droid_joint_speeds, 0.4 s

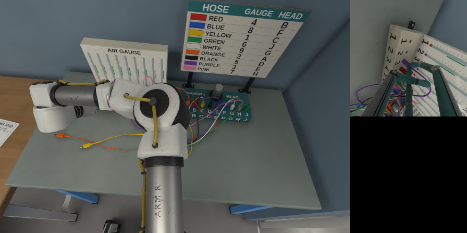R joints 111 0 -109 85 -128 87 -72, 706 82 75, 78 -24 -58, 55 -17 82, 36, tips 0 53 154, 8 6 201, -7 6 201. Torso joints 262. Base. Camera 236 -191 692, 54 -1 -84, 7 -100 6

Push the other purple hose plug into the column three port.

[0.00, 0.00, 0.00, 0.00, 0.00, 0.00, 0.00, 0.70, 0.000, 0.000, 0.000, 0.051, 0.009, 0.007, -0.052, 0.011, 0.007, 0.000, 0.000, 0.000, 0.000]
